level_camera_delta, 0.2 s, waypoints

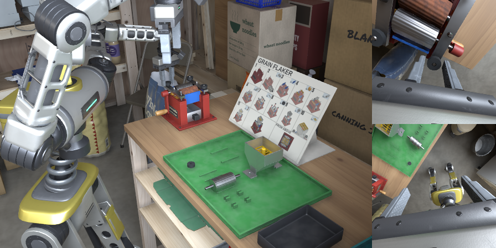R -50 311 968, 0 100 0, -18 0 -98, 110. L -111 654 1606, 1 100 1, -74 1 -68, 37. Base. Camera 817, -2 48 88, 100 5 0

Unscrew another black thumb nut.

R500500500 L500500500500560501500 B500500500
